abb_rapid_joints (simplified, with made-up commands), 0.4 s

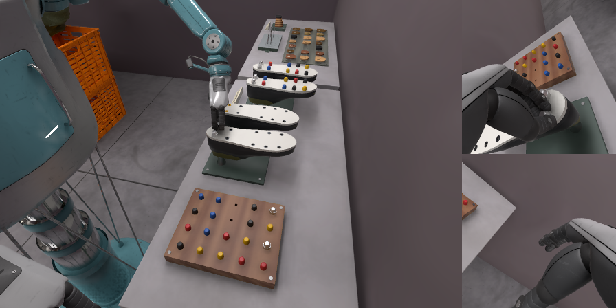R joints 30 35 -29 137 24 -107 46, 407 -197 240, 0 0 -100, 100 0 0, 96, tips 15 -12 123, 21 106 124, 4 106 125. L joints 73 82 -101 103 118 -37 -66, 368 362 121, 0 0 -100, -44 90 0, 7, tips 21 -36 123, 24 -59 126, 6 -57 124. Torso joints 400. Base. Camera 627 -218 586, -26 68 -68, 94 34 -1
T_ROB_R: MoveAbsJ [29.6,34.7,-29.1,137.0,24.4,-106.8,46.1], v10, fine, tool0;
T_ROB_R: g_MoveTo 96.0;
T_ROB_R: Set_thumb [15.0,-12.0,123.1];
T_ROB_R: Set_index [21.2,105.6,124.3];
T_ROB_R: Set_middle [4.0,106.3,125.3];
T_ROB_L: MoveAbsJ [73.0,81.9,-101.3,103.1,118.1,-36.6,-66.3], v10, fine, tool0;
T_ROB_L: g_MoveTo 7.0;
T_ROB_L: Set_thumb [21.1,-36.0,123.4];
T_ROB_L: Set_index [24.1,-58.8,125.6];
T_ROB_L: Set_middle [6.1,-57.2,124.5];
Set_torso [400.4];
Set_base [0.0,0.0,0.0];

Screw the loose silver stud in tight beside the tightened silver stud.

T_ROB_R: MoveAbsJ [29.4,34.8,-29.2,137.0,24.2,-106.6,46.1], v10, fine, tool0;
T_ROB_L: MoveAbsJ [73.7,76.0,-100.0,94.2,125.7,-51.9,-88.9], v100, fine, tool0;
T_ROB_L: g_MoveTo 0.0;
T_ROB_L: Set_thumb [17.9,-52.1,118.0];
T_ROB_L: Set_index [22.3,-48.4,121.8];
T_ROB_L: Set_middle [6.1,-50.1,121.5];
Set_torso [401.5];
